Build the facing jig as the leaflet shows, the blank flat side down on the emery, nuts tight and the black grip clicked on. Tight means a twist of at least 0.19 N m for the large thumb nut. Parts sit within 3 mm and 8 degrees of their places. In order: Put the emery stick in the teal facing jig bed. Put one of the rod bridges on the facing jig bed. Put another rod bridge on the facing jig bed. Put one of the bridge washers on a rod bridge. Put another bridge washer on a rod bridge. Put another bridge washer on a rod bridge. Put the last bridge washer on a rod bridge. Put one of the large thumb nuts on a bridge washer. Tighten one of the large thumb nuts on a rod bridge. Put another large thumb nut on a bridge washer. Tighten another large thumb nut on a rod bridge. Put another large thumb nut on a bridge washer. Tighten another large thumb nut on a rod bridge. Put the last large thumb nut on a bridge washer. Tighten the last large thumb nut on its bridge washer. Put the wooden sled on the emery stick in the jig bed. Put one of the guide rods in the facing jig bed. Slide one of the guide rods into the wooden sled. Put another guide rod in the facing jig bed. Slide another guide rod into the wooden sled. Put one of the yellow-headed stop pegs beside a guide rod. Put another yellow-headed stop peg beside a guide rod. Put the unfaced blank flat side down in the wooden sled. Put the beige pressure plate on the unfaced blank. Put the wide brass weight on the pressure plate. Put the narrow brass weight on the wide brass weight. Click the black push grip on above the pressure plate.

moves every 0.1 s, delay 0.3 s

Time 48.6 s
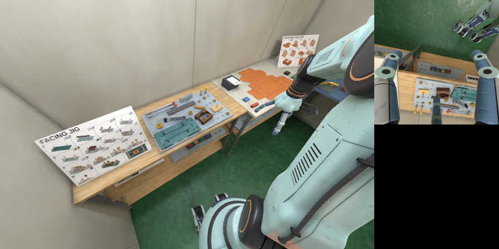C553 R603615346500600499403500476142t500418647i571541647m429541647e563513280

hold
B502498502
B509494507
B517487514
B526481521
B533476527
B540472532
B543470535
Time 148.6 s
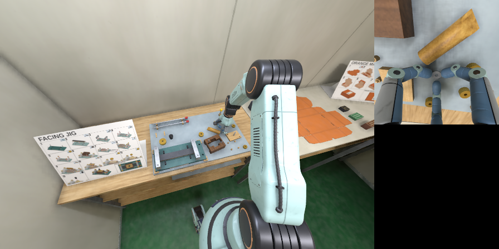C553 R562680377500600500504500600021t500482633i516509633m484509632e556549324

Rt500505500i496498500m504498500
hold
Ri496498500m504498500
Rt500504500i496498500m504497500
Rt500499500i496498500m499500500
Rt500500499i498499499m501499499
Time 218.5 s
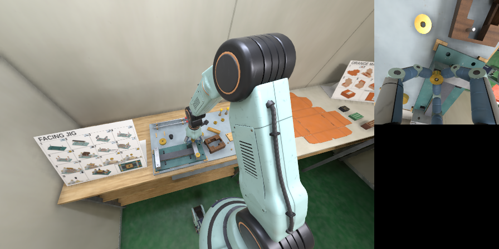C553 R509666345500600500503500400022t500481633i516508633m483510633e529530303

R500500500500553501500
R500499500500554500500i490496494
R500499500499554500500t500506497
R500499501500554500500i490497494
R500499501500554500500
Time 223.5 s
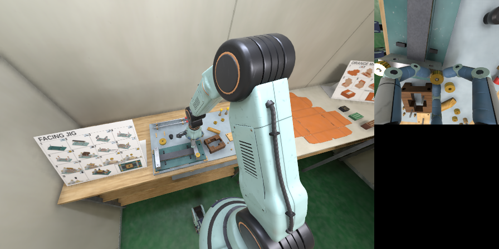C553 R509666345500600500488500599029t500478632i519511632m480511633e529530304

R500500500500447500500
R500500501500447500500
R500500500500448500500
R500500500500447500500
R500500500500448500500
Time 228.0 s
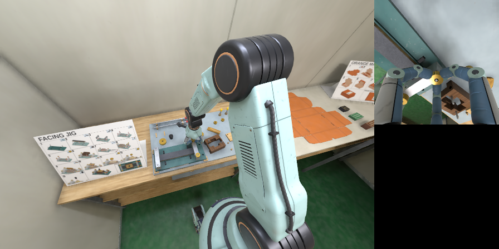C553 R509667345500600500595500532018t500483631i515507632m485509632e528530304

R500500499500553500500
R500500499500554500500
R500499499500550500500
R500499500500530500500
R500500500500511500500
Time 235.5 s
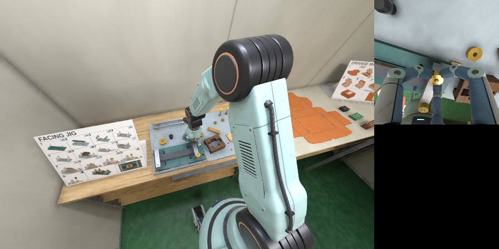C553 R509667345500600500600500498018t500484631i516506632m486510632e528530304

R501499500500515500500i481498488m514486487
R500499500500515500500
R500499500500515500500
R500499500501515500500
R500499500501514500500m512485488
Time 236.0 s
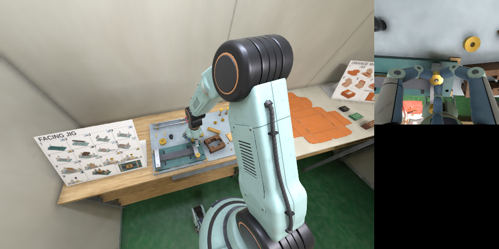C553 R509667345500600499597500474018t500484631i515506632m487511632e528530304

R500499500500509500500
Ri484493489m511484488
hold
hold
R500499501500507500500
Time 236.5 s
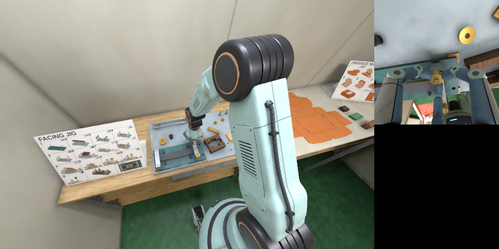C553 R509667345500600500590500457017t500483632i513510631m488511632e528530304

R500499501500514500500
R500499501500516500500
R500499501500515500500t500512492i485493490m510483488
R500499501500510500500
hold
hold
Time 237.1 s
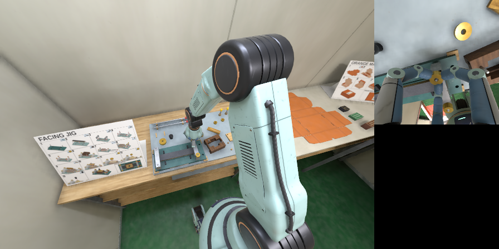C553 R509667345500600500581500442017t500483632i513509631m488511632e528530304

R500499501500506500500
R500499501500510500500
R500499501500512500500m509481488
R500499501500512500500
R500499501500508500500
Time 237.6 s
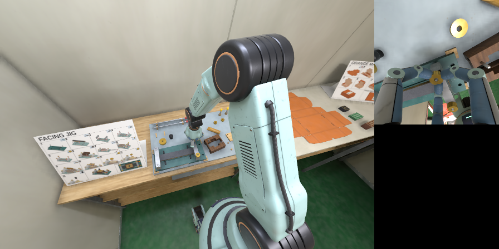C553 R509667345500600500575500434018t500482632i514508631m488511632e528530304

hold
hold
Rt500510494i488496493m509487491
Rt500503498i496499498m503495498
Rt500499500i501500500m499500500
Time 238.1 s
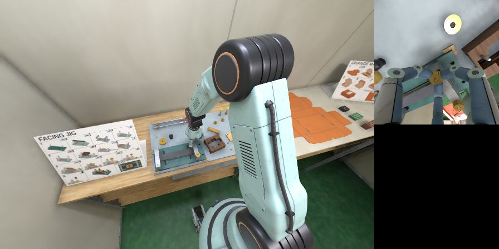C553 R509667345500600500567500425018t500482632i514508631m489511631e528530304

R500500501t500497500i502501500m497501500
Rt500496500i503502500m496501500
hold
Rt500499500
Rm499499499
R500499500
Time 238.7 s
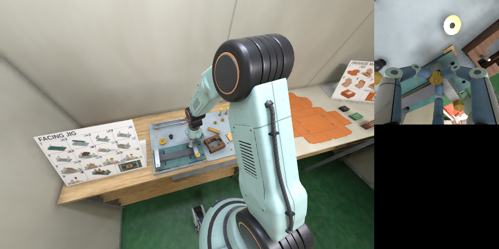C553 R509667345500600500566500425026t500478632i517510632m485514632e528530304

R500496500
R500491500
R500485500
R500481500m499500501
R500483499i501501500m498499501
R500488500m497499501
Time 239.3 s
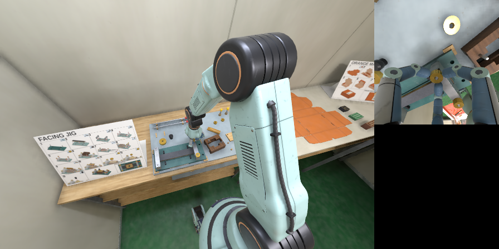C553 R509663345500600500566500425026t500478632i518510632m484513631e529528301

R500495500499500500500m497498500
Rm498499500
hold
hold
Rt500497503i502502503m498501503
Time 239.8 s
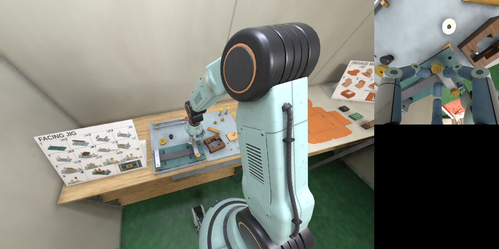C553 R509658345500600500566500425028t500478632i519511632m481511632e531525298

Rt500485511i513508511m487507511
Rt500463516i532518516m468518516
Rt500450512i545525512m455525512
Rt500460504i539522503m461523503
Rt500474498i524514498m476514498
hold
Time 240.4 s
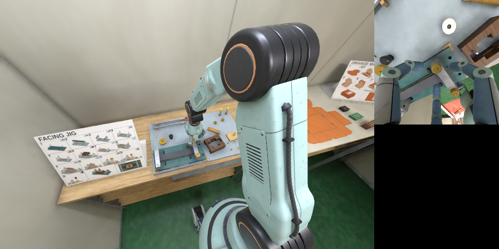C553 R509658345500600500566500425112t500435649i555532649m445532650e531525298

hold
hold
R500498500t500512500i489494500m510494500
R501496501500499500500
R504494504500496500500t500511499i491495499m509495499
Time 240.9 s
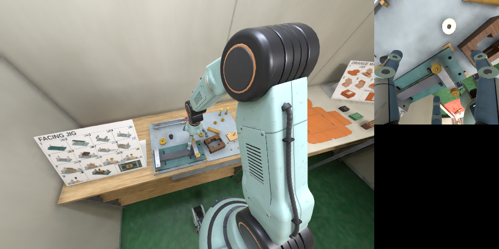C553 R509658345500600500566500425142t500418647i571541647m429541647e531525298

R507494507500493500500t500507499i491495499m508495499
R511497510500488500500t500505500i490494500m509495500
R515500513500484500500t500505500i489494500m510494500
R517502515500483500500t500505500i489494500m510494500
R517502515500483500500t500507500i490494500m510494500
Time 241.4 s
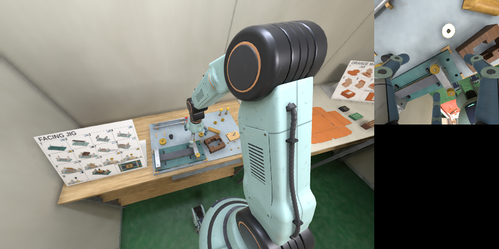C553 R512655348500600500574500432114t500434647i555532646m444532647e533525298

R516503515500483500500t500508500i490494500m510494500
R515504515501483500500t500508500i490494500m510494500
R516504514501483499500t500509500i490494500m510494500
R516503514500484499500t500509500i490494500m510494500
R517503514500483500500t500509500i490494500m511494500
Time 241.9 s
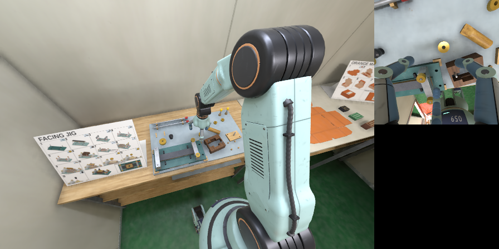C553 R521657356500600500592500460084t500444647i540523647m459524647e536527303

R517504515500483500500t500511500i490494500m511494500
R516504515501483500500t500512500i490494500m511494500
R516504515501483500500t500512500i496498500m509495500
R516503515500483500500t500513500i495497500m505497500
R516503515500483499500t500513500m504498500
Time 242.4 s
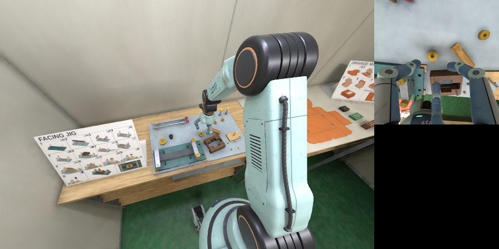C553 R531659365500600500600500494047t500462647i524514647m475514647e540531308

R516504514500483499500t500503499i495497498m505497498
R516504514500484500500t500508496i486492494m513492494
R516504514500484500500t500504498i496498498m504497498
R517504515501483500500t500511497i490495496m510494496
R516504515501483500500t500515495i487492492m514492492
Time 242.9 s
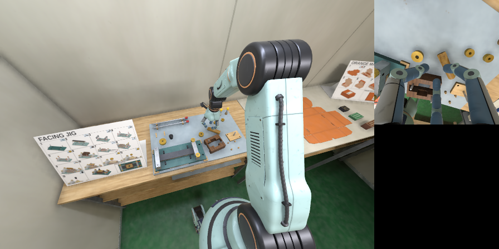C553 R539661372500600499597500523028t500474646i518510645m483510645e544535313

R516504514500483500500t500498502i507504503m493504503
R516503514500483499500t500493504m488507505
R516504515500483499500
R516504515501483500500
R516504514500483500500
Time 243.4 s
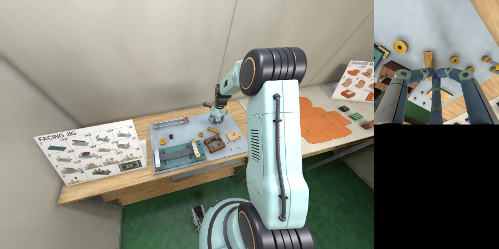C553 R548663381500600500583500555024t500479646i517510645m484509645e548540318

R517503514500483500500
R516504515500483500500
R516504515501483500500
R516504514501484500500
R516505514500484499500
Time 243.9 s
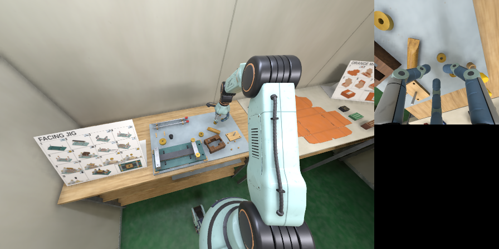C553 R556665388500600499564501577030t500477647i520512646m480511646e553546322

R515506514500484499500
R512508511500487500500
R509509508500491500500
R505507505501495500500
R502504502501498500500
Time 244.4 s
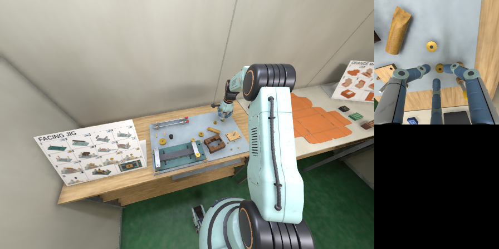C553 R565669396500600499537501593030t500477647i520512646m480511646e557554326

R500502500
R500502500
hold
hold
hold
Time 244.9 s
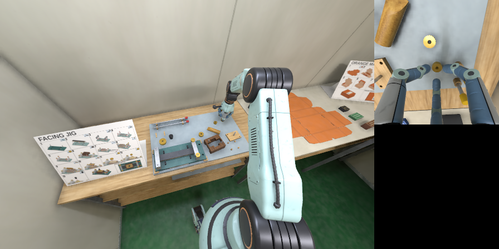C553 R566670397500600500534500594030t500477647i520512646m480511646e558556328

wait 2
R500502500
R500505500
R500510500
R500513500
R500512500
R500508500
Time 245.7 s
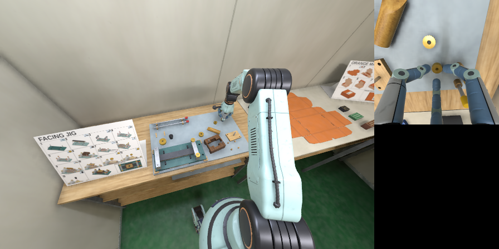C553 R566674397500600500534500594030t500477647i520512646m480511646e558557328

R500504500
R500501500
hold
hold
Rt500505500i497498500m504498500
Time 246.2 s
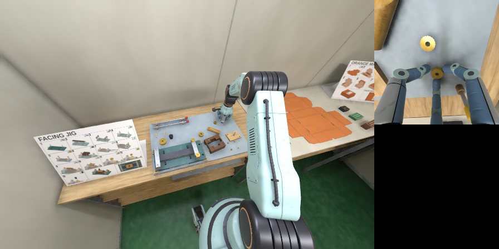C553 R566677397500600500534500594030t500477647i520512646m480511646e558560329

hold
Rt500505500i497498500
Rt500505500i496498500m504498500
Rt500505500m500501500
Rt500502499i499499499m502499499
Rt500504497i495497497m506496497
Rt500507496i491494495m511493495
R500498500500499500500t500506497i493496497m508495496
R499494499500498500500
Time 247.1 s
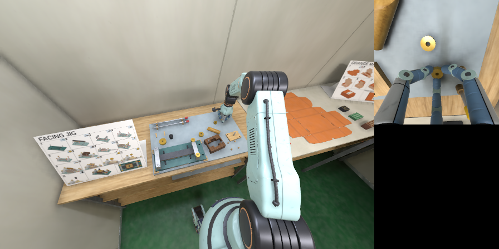C553 R566676397500600500534500594021t500483647i517510646m483510647e558560329

R493489496500493500500
R483485491500483500500i493496497
R472483484500471500500
R463485478500461499500t500506497i492496496m508495496
R458488475500455499500t500507497i491495496m509494495
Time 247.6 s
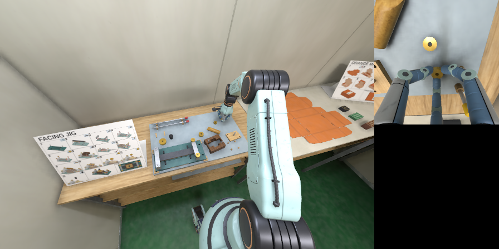C553 R563673396500600500526500597020t500484646i516509646m484509646e556555327

R456491474499453500500t500508497i490495496m510494495
R456492475499453500500
R456493475499453500500
R456494474499453500500t500508496i491495495
R457494475499454500500
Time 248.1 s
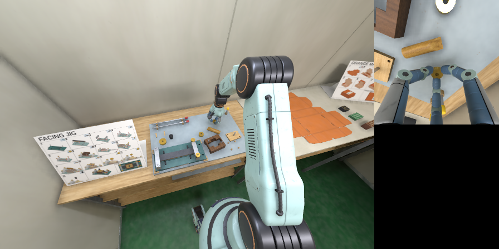C553 R543667383500600500451500587019t500484646i516509646m484509646e544543319

R456494474499453500500
R456494474500453500500
R456494475500453500500
R457494474499454500500
R456494474499453500500
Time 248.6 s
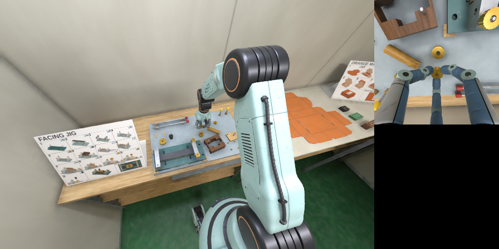C553 R519663369500600500401500516019t500484646i516509646m484509646e533536311

R456494475500453501500
R457494475500454501500
R457493475499454500500
R456494474499453500500
R456494474500453500500
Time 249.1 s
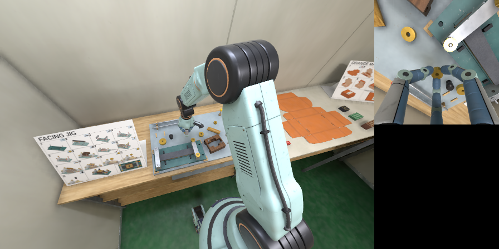C553 R495660355500600500425500433019t500484646i516509646m484509646e522532303

R457494474500454500500
R457494475500454501500
R459497476499456501500
R462499478499460500500
R471501483500469500500
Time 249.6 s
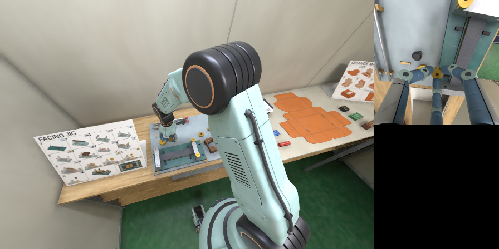C553 R469656339500600500514500401019t500484646i516509646m484509646e512531296

R482502489500480501500
R492503495500491501500
hold
R500500500500499500500
hold
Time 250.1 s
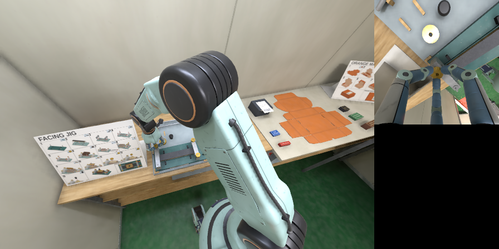C553 R456656331500600500559500419019t500484646i516509646m484509646e505534293

hold
R500500500
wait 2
R500501500
R500502501
R500504501
R500505502
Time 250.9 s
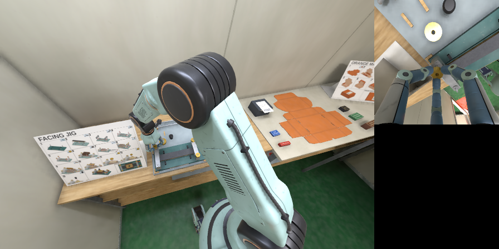C553 R455657331500600500560500420019t500484646i516509646m484509646e505534293

R500507501t500507497m511494495
R500507501
R500507500
R500506500
R500505500
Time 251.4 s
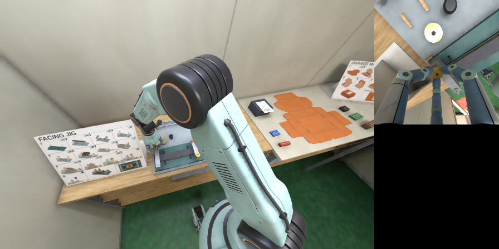C553 R455660332500600500560500420019t500484646i516509646m484509646e504536294

hold
R500501500
hold
hold
R500501500500521500500
R500501500500543500500
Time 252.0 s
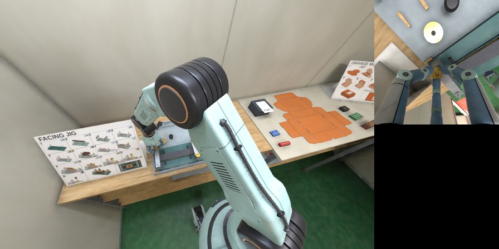C553 R455662332500600500560500420019t500484646i516509645m484509646e503537295

R500501500500551500500
R500501500500552500500i490497496m511493494
R500501500500551500500
R500501500499551501500
R500501500499552501500
